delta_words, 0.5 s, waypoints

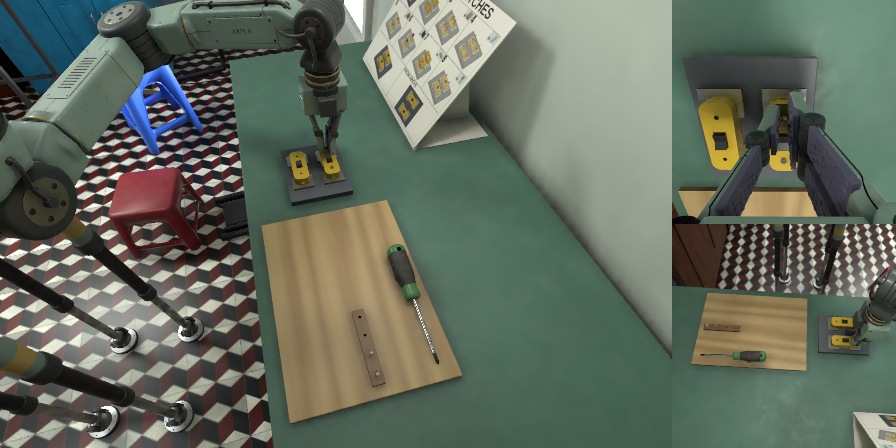R -32 496 576, -1 100 -1, 97 1 23, 7. Camera 552, -2 81 59, 100 2 0

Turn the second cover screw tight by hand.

R left 5 down 1 near 5 ccw 58 close 7
